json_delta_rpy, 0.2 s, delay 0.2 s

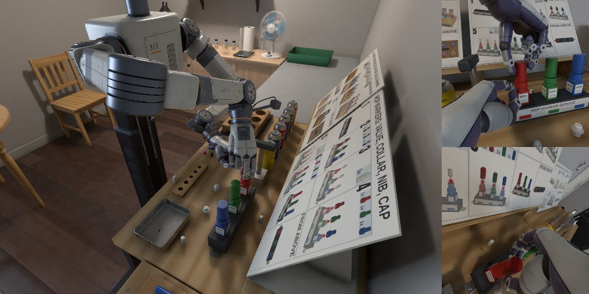R 521 -158 147, 0 0 -100, 50 -87 0, 36, tips 15 21 124, 23 72 125, 6 72 125, -10 40 66, -21 39 59. L 442 -127 71, 33 -58 -75, -94 -10 -33, 0, tips 33 -78 95, 29 -110 122, 5 -40 64, -9 -38 59, -22 -37 55. Base. Camera 684 -635 601, -37 71 -60, 89 46 -1

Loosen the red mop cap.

{"right": {"position": {"x": 0.0, "y": 0.0, "z": -1.1}, "rotation": {"roll": 0.0, "pitch": 0.0, "yaw": 0.2}, "grip": 0.25, "thumb": {"thumb_x": 0.0, "thumb_y": 1.2, "thumb_z": 0.0}, "index": {"index_x": 0.0, "index_y": -2.5, "index_z": 0.1}, "middle": {"middle_x": 0.0, "middle_y": -2.0, "middle_z": 0.0}}, "left": {"position": {"x": 1.8, "y": -2.7, "z": 0.0}}}
